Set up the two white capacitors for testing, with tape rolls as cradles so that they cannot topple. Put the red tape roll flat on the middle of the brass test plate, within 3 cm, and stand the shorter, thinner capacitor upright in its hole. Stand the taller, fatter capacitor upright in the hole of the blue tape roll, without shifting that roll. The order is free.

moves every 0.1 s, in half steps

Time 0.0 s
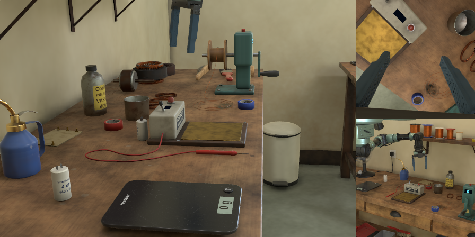C516 R501538542487599503450490586080e501486466

hold
R490508501500506502500
R474518500498516506500
R460528499497524510500
R452534499497528514500
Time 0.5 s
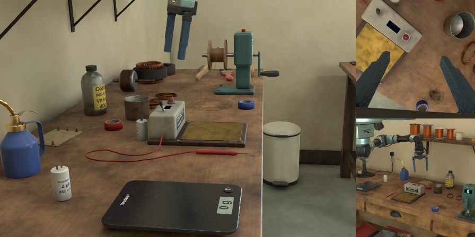C516 R495542542482598504463489592080e501487465

R448536501497530514500
R448536501497530514500
R448536501497530514500
R448536501497530514500e499508490
R448536501497530514500e499508488
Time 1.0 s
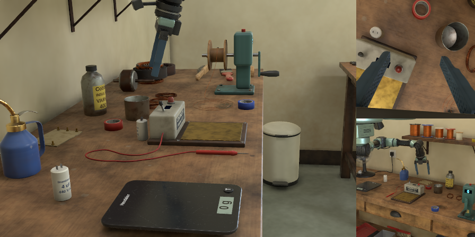C516 R480552543471595508492490599080e501491463

R448536501497530514500e499512488
R448536501497530514500e499512488
R448534503499530514500
R448534503499530514500
R450536501497530514500
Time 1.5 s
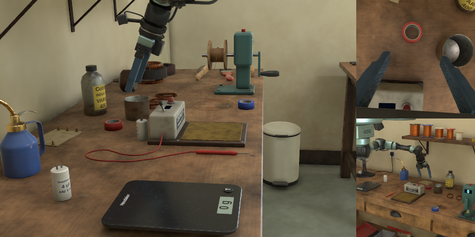C516 R466562543462591515522493597080e501494460

R450536501497532516500
R450534503497530516500
R456530503499526512500
R464524502499522510500
R478514501498514506500
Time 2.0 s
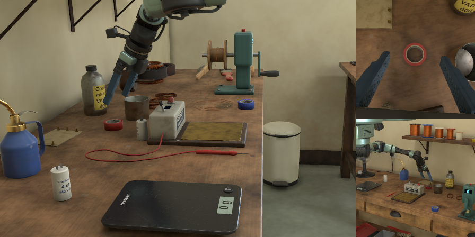C516 R454571544456587523546500589080e502499458

R492506501
hold
hold
R500502500
R496516502
R494534504
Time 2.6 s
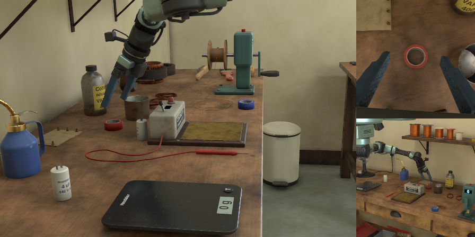C516 R453573544456587523547500588080e502500459

R490550507
R489558509e503528522
R491556509e503522522
R492548505e505524514
R494536502e505522510
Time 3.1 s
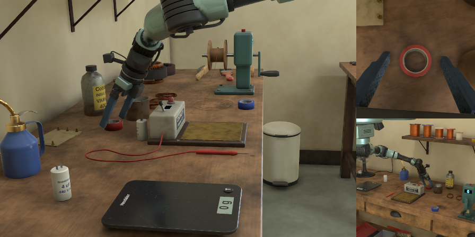C516 R451588546456587523547500588080e503508464

R496526502
R500514502
R500504500
hold
R500500498500500500460
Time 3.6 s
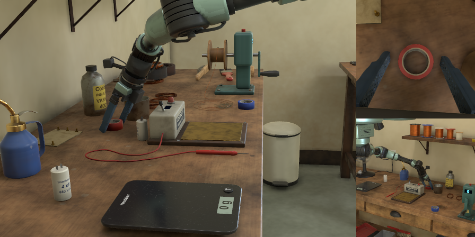C516 R451590546456587523547500588080e503510465

R500500500500500500460
R500500500500500500460
R500500500500500500460
R500500500500500500460
R500500500500500500490
R500500500500500500490
R500500500500500500490
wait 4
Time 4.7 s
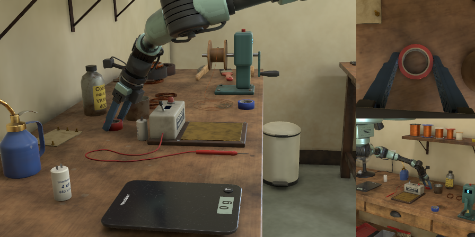C516 R451590546456587523547500588051e503510465

R502480500
R506456498
R515436491500498500500
R529426484
R547424477500496500500
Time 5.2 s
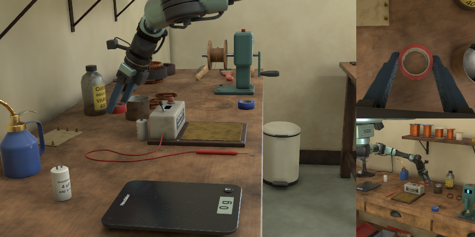C516 R456575544455586523546500589051e502503459

R558430472500494500500e499456460
R570440467e502454462
R578450465500494498500e505462458
R582458463500492498500e506474466
R586466464498494498500
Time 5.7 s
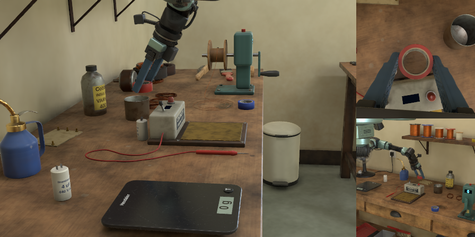C516 R476561534454586521540500591051e503493448

R590476464498494498500
R592484466500492500500
R594502470500492500500
R593520474498490498500
R585542483498490498500
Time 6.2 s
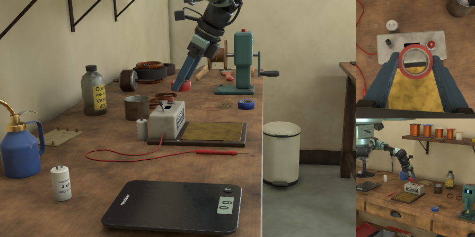C516 R501561526453586517533500594051e504493445

R573562489500490500500
R558570494500492500500
R542568497500494498500
R526554500500494498500
R516538501
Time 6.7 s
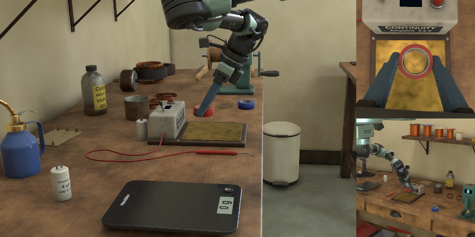C516 R513577525452587514527500596051e503505455

R508520501
hold
hold
hold
R512508493
R523518486
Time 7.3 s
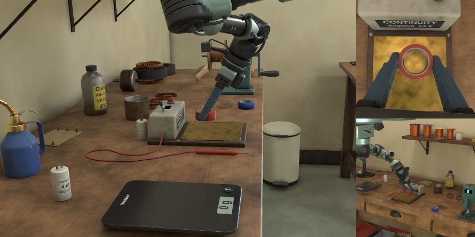C516 R515580524452587514527500596051e503507456

R523526486
R517528489
R510526493
R504522498
R502512500
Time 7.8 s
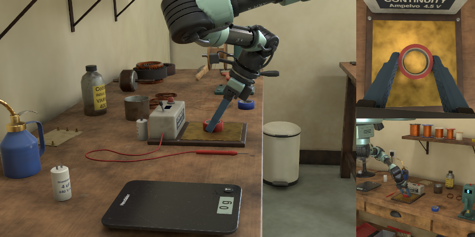C516 R519586522452587514527500596051e504511456

hold
hold
R500502500500500500520
hold
hold
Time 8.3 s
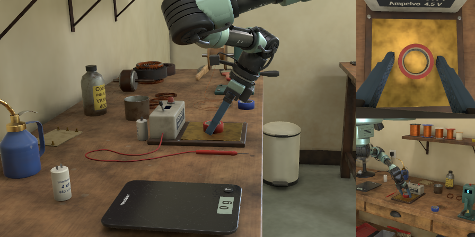C516 R519587522452587514527500596071e504512456

hold
hold
hold
R498480500500500500509
R492458499
R476440494498498498500
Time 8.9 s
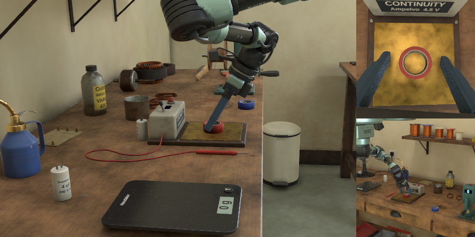C516 R518582522452587514527500596080e503509455

R457430489498496496500
R441432484499496492500
R429442481499496492500
R419450481497496492500
R413460486497496492500
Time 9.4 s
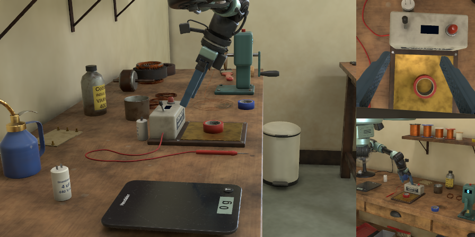C516 R501566518457590510524500597080e505495441

R407478492497496490500
R406498498497496490500
R412516504499496492500
R426528509500496494500
R448528509498496496500
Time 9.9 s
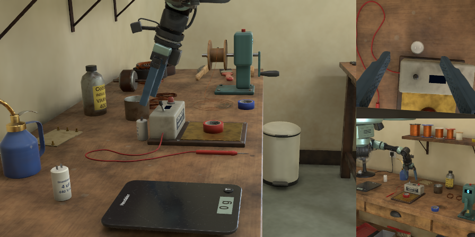C516 R477566518465593507520500598080e506494439

R468522508500498496500
R484512505
hold
hold
R500500500
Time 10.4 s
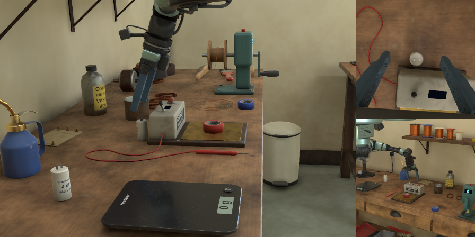C516 R473569519467594507519500598080e505496441

R500504500
R500522502e498504506
R502542504
R502558504
R502562504
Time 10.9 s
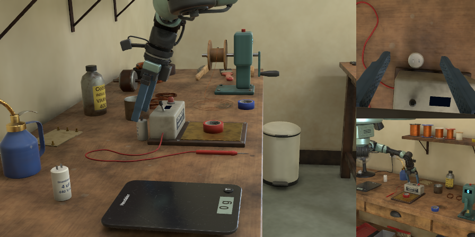C516 R473577519467594507519500598080e505500442

R502550502
R502534502
R500516500
R500504500
hold
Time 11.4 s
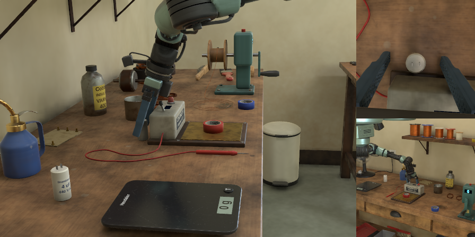C516 R473585520466594507519500598080e505504444

R500500500500500500460
R500500500500500500460
R500500500500500500460
R500500500500500500460
R500500500500500500460
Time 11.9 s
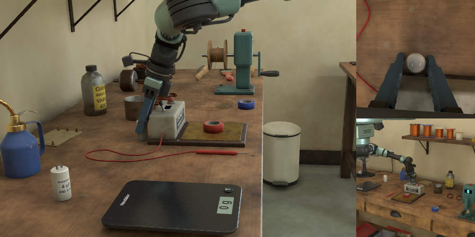C516 R473585520466594507519500598027e505504444

hold
hold
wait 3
R500480500
R500456500
R500430500
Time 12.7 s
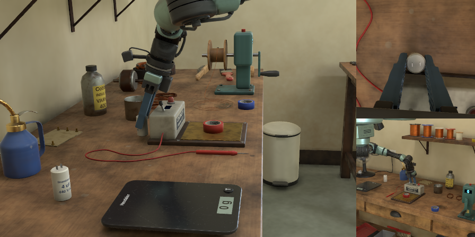C516 R473581520466594507519500598026e505502443

R502414500
R504404502e498442496
R513404509498502500500
R533420520498506500500
R554442529500510500500
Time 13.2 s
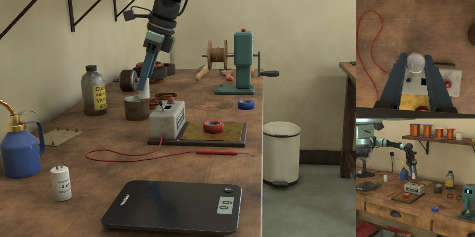C516 R477556522466594507521500598026e505489443

R574474529500512500500
R590504524500510500500
R595524518500508500500e494504526
R597534512500508498500
R595540508500508498500
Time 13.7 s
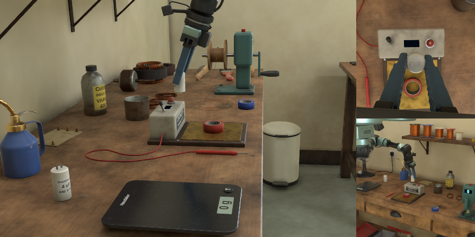C516 R501557528467594510530500595026e503488449

R593542506500508498500
R584542505500506500500
R574538503500504500500
R556530502500504498500
R536520500
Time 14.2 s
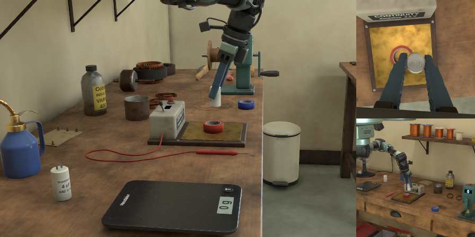C516 R522568529468594512535500594026e501496459

R518510499
hold
R500500500
hold
R498500498
R489506487
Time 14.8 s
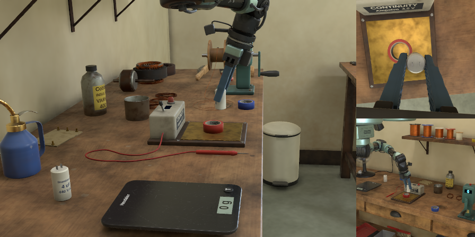C516 R524569528468594512535500594026e501497460

R478512475
R476522469
R478528471
R487530483
R496526494
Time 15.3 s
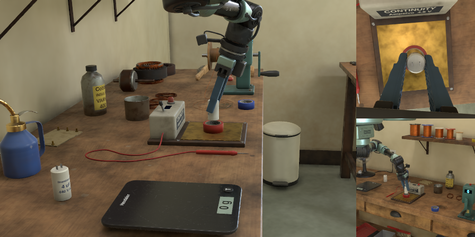C516 R519575522468594512535500594026e503498451

R498524500
R500524500
R500522500
R500518500
R502512500
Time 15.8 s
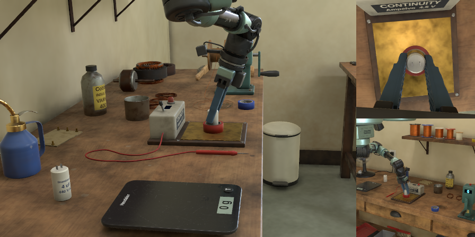C516 R519581522468594512535500594026e503501451

hold
R500502500
hold
R500502500500500500520
hold
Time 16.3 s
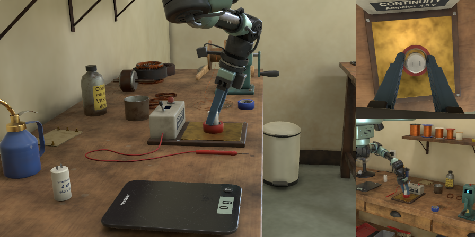C516 R519582522468594512535500594042e503502451

hold
hold
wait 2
R498478500500500500533
R496456496
R487438487500498502500
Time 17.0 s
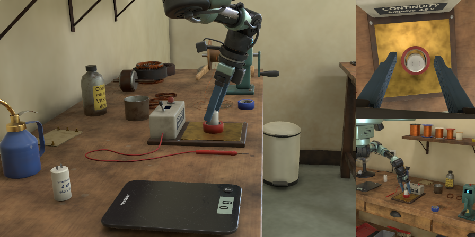C516 R518577522468594512535500594066e503499450

R472432476500494504500
R453448455501490508500
R436474436501488508500e529464418
R429490424503488508500e542470405
R431496420503490508500e550472405
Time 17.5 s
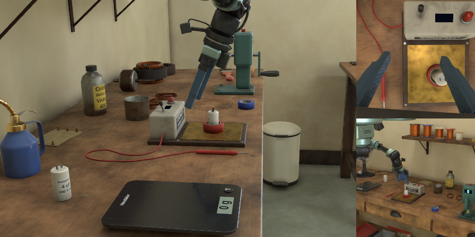C516 R505566508461592510527500596079e509488431

R433500420501492508500
R431502420500492506500
R431502420500492504500
R433502420500494506500
R433504422502494506500
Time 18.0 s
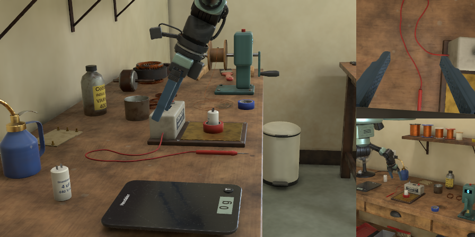C516 R486566486456589508520501598079e525483411

R431504422502494504500
R431504420500494504500
R431506420500494506500
R431506422500494506500
R431506422500494504500
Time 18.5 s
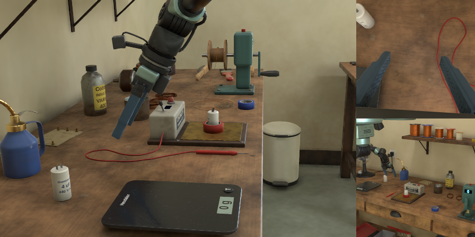C516 R467568464451587507514501599079e535481403

R431508422500494504500
R431506424500494506500
R437506428500494504500
R444506435500494504500
R457504453
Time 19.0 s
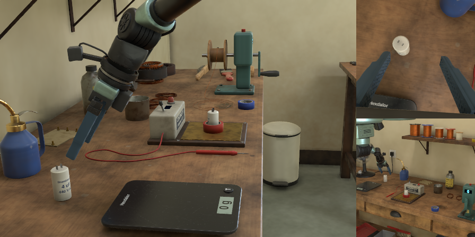C516 R449570444448585504509500600079e537482402

R472502470500498502500
R485500485
R496500494
hold
hold
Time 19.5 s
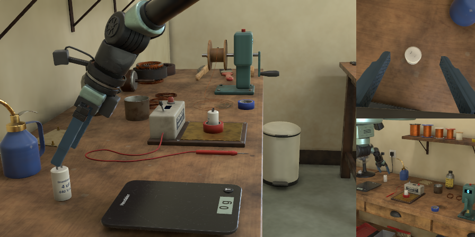C516 R445570440447585504508500600079e536483402

R494518498
R486538497
R484548497
R484548497
R490542497
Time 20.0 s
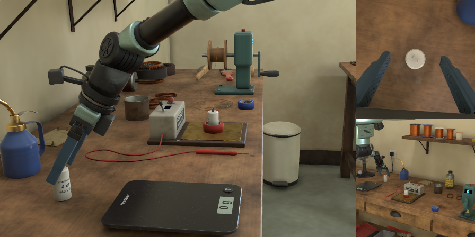C516 R442579439447585504508500600079e533490403

R496530498
R498516500
hold
R500500500
R500498500500500500460
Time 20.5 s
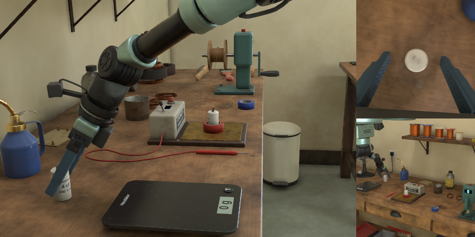C516 R441584439447585504508500600079e532493404

R500500500500500500460
R500500500500500500460
R500500500500500500460
R500500500500500500460
R500500500500500500466
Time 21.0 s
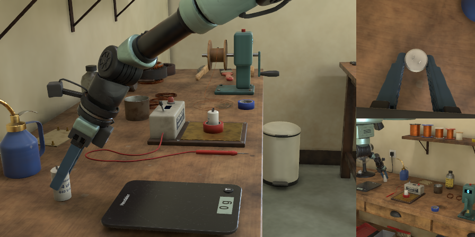C516 R441584439447585504508500600031e532493404

hold
hold
R506480508500502500500
R515458519500506500500
R528446538500512500500e514452493
R544444559500518500500e514450495
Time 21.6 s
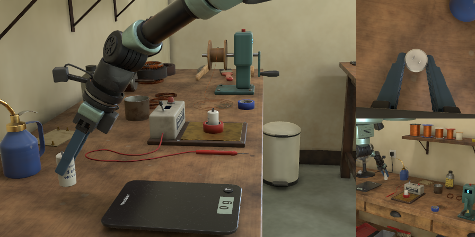C516 R445576444447585507513500599030e534487403

R555446575500522500500e514454497
R559452580502524500500
R563458582502524500500
R563460584500524500500
R564462586500524498500
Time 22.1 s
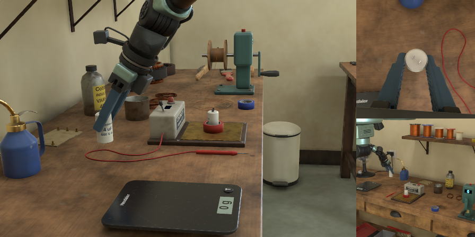C516 R461563465449584518534500594030e537477402

R564464586500522498500
R564466586500522500500
R564470586500522500500
R564476588502522498500
R564480590502520498500
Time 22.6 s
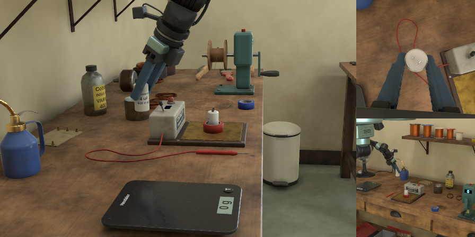C516 R479554489455585528553500585030e533471407

R566484590500520500500
R566488590500522500500
R564494590500520500500
R564498592500520500500
R566504592500520500500
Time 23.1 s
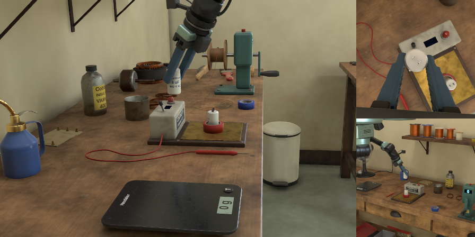C516 R497552514461585536568501573030e519472420

R566510590502520500500
R568516588502520498500
R568520586500520500500
R566524586500518500500
R566526586500518500500
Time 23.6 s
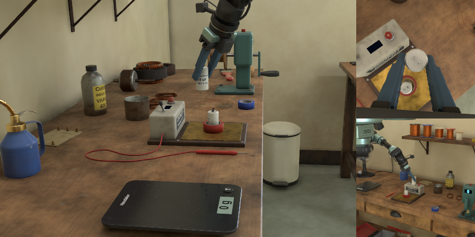C516 R515556538468585542580500560030e504480446

R567528584500518500500
R567530584502518500500
R565532582502518500500
R565534580500518500500
R563534576500516500500
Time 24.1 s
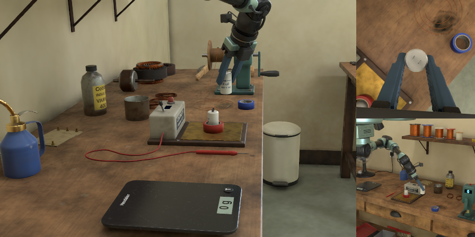C516 R533565561476585547589500545030e502490476

R556530569500514500500
R543522551502512500500
R530516534502508498500
R515508515
R504502504500502500500
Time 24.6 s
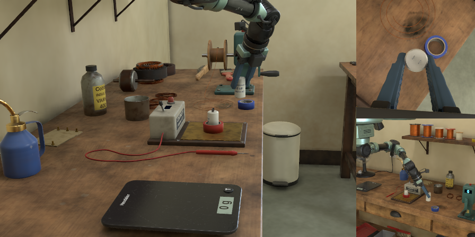C516 R544571573481585549593500537030e506496490

hold
hold
R507500518
R514504535e517502539
R521508547e521502549
